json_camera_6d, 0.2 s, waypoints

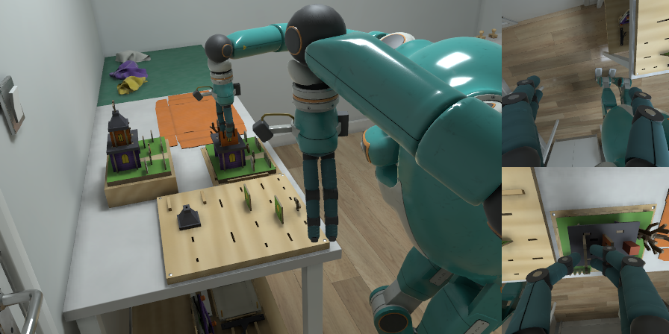R -65 -105 1274, 8 86 51, -23 -49 84, 13, tips 0 -15 146, 12 14 147, -12 15 147. L 94 47 650, 7 87 48, 1 -48 88, 126, tips 0 75 145, 12 -74 147, -12 -74 147. Base. Camera 631, -7 -88 -48
{"right": {"position": [-0.065, -0.105, 1.274], "rotation": [-0.969, 0.183, -0.164, -0.234, -0.485, 0.843], "gripper": 0.013, "thumb": [0.000, -0.015, 0.146], "index": [0.012, 0.014, 0.147], "middle": [-0.012, 0.015, 0.147]}, "left": {"position": [0.094, 0.047, 0.650], "rotation": [-0.997, 0.059, 0.043, 0.009, -0.482, 0.876], "gripper": 0.126, "thumb": [0.000, 0.075, 0.145], "index": [0.012, -0.074, 0.147], "middle": [-0.012, -0.074, 0.147]}, "base": [0.000, 0.000, 0.000]}

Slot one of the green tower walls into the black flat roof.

{"right": {"position": [-0.065, -0.105, 1.273], "rotation": [-0.969, 0.183, -0.164, -0.234, -0.485, 0.843], "gripper": 0.013, "thumb": [0.000, -0.016, 0.146], "index": [0.012, 0.015, 0.147], "middle": [-0.012, 0.015, 0.147]}, "left": {"position": [0.094, 0.047, 0.650], "rotation": [-0.997, 0.059, 0.043, 0.009, -0.482, 0.876], "gripper": 0.126, "thumb": [0.000, 0.075, 0.145], "index": [0.012, -0.074, 0.147], "middle": [-0.012, -0.074, 0.147]}, "base": [0.000, 0.000, 0.000]}
